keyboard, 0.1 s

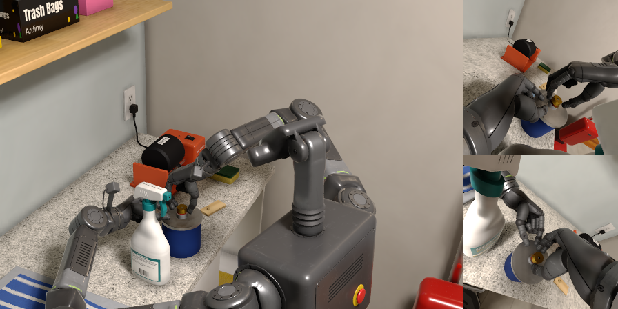R -86 817 1207, -1 100 -1, -90 0 43, 33, tips 15 23 125, 24 71 126, 7 71 125, -10 40 66, -22 39 59. L -131 834 1196, 91 36 19, 20 0 -98, 4, tips 15 -33 124, 16 -60 125, 7 -44 74, -10 -40 66, -22 -39 60. Base. Camera 1831, 3 48 88, 100 -5 0

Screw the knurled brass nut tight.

L> f1 x1
